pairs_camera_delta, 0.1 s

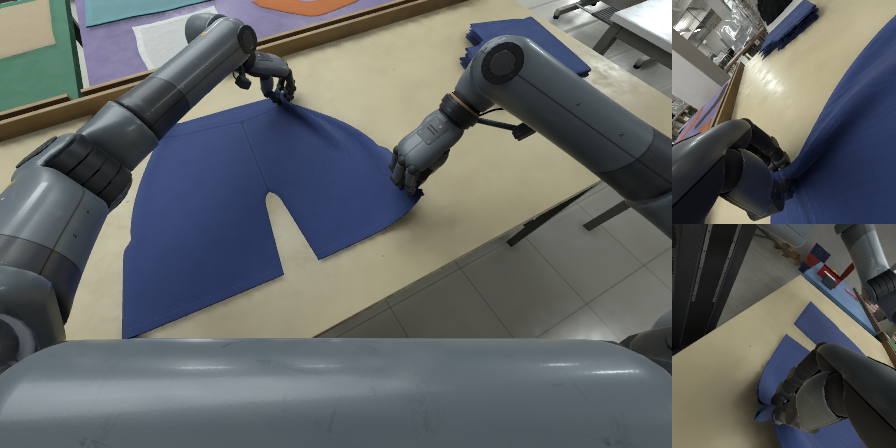R 148 -75 547, 0 48 88, -89 41 -22, 0, tips 15 40 124, 24 54 125, 6 54 126, -13 48 121. L -144 -320 733, -2 39 92, -80 55 -25, 2, tips 17 -44 120, 25 -62 124, 6 -63 124, -14 -58 121. Base. Head 0 62. Camera 512, 0 -47 -88

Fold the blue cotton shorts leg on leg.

R: position x=-1 y=-3 z=-7 thumb thumb_x=+7 thumb_y=+36 thumb_z=-18 index index_x=-2 index_y=-21 index_z=-10 middle middle_x=+0 middle_y=-12 middle_z=-6 ring ring_x=+0 ring_y=+0 ring_z=+0 | L: position x=-2 y=+1 z=+0 rotation rx=-0.7 ry=-0.3 rz=+0.4 grip=-2 thumb thumb_x=+3 thumb_y=-20 thumb_z=-9 index index_x=-1 index_y=+17 index_z=-6 middle middle_x=+0 middle_y=+8 middle_z=-3 ring ring_x=+0 ring_y=+0 ring_z=+0
